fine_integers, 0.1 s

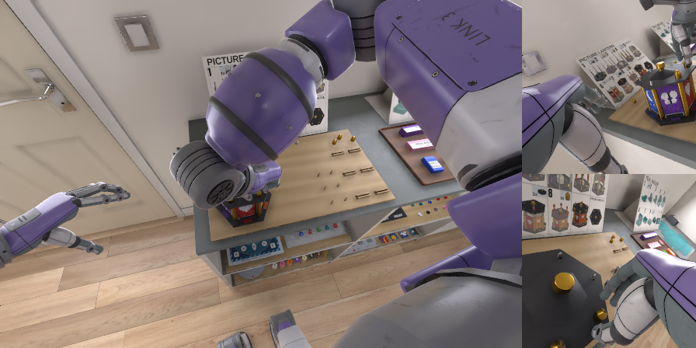R 338 -108 985, 5 -3 -100, 39 -92 4, 33, tips 15 19 125, 24 67 125, 6 67 125, -10 41 66. L 366 207 993, 12 -45 -88, -67 62 -40, 96, tips 15 12 123, 21 -106 124, 4 -106 125, -13 -107 122. Base. Head -21 55. Camera 100 -25 1400, 54 -20 -82, -35 -94 0
33765,-10774,98499,30408,6212,650,3305,1486,1880,12498,2400,6671,12525,599,6699,12509,-980,4052,6603,36616,20679,99333,11272,-27654,7342,9600,1504,1201,12308,2111,-10568,12423,398,-10622,12529,-1254,-10689,12155,0,0,0,-3593,9562

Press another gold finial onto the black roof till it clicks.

34285,-12172,100157,30345,6269,623,2650,1487,2599,12443,2398,6757,12524,599,6726,12512,-982,4050,6547,36601,20675,99339,11273,-27657,7340,9600,1502,1199,12308,2111,-10566,12424,398,-10620,12530,-1256,-10691,12154,6,2,3,-3591,9560
